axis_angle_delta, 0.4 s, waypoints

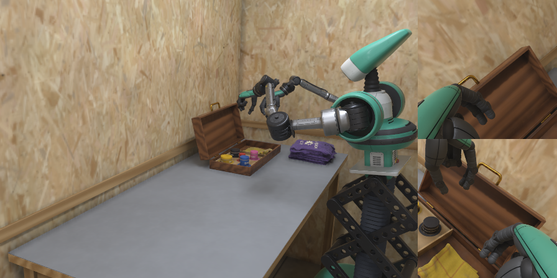R 604 -164 220, 0 25 -97, 90 41 11, 31, tips 14 23 124, 24 70 125, 6 70 125, -10 41 66, -21 39 60. L 654 -5 256, 23 -15 -96, -96 10 -25, 31, tips 15 -24 125, 24 -70 125, 6 -70 125, -10 -40 66, -21 -39 59. Base. Camera -399 1881 690, 54 -80 -26, -82 -57 2

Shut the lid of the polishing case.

right position: -1.5 -1.0 4.5; rotation: 0.17 -0.96 0.23 0.9; gripper: 3.2; thumb: 0.0 0.0 0.0; index: 0.0 0.0 0.0; middle: 0.0 0.0 0.0; ring: 0.0 0.0 0.0; little: 0.0 0.0 0.0
left position: 8.8 3.1 5.8; rotation: 0.37 -0.79 0.49 13.6; gripper: 3.1; thumb: 0.0 0.0 0.0; index: 0.0 0.0 0.0; middle: 0.0 0.0 0.0; ring: 0.0 0.0 0.0; little: 0.0 0.0 0.0
base: 0.0 0.0 0.0
